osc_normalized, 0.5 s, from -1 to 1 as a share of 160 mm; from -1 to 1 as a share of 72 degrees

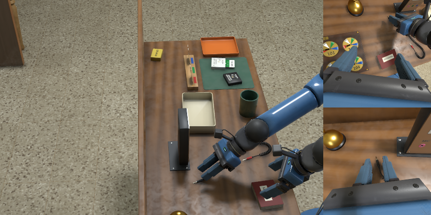R 648 -70 43, 76 6 -64, 8 -100 0, 29. L 505 121 184, 44 -38 -81, -53 -84 11, 94. Camera 965 1037 1293, -12 -75 -65, -98 17 -2

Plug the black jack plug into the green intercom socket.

[0.042, 0.004, -0.125, 0.006, 0.002, 0.008, 0.39, 0.000, 0.000, 0.000, 0.000, 0.000, 0.000, -1.00]
